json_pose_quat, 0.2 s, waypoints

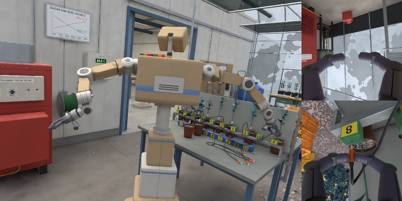R 34 -899 166, 12 -60 -79, 98 19 1, 7, tips 0 -12 129, 0 12 130. L -276 679 212, -18 84 -51, -98 -21 0, 25, tips 0 21 130, 0 -20 131. Base. Camera -1376 177 625, 98 -6 -18, -4 -100 9
{"right": {"position": [0.034, -0.899, 0.166], "rotation": [0.254, 0.603, 0.728, -0.204], "gripper": 0.007, "thumb": [0.000, -0.012, 0.129], "index": [0.000, 0.012, 0.130]}, "left": {"position": [-0.276, 0.679, 0.212], "rotation": [0.312, -0.675, 0.545, 0.388], "gripper": 0.025, "thumb": [0.000, 0.021, 0.130], "index": [0.000, -0.020, 0.131]}, "base": [0.000, 0.000, 0.000]}

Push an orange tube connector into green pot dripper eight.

{"right": {"position": [0.034, -0.900, 0.161], "gripper": 0.000, "thumb": [0.000, -0.003, 0.124], "index": [0.000, -0.005, 0.118]}, "left": {"rotation": [0.311, -0.675, 0.546, 0.387], "thumb": [0.000, 0.021, 0.131], "index": [0.000, -0.021, 0.131]}, "base": [0.000, 0.000, -0.001]}
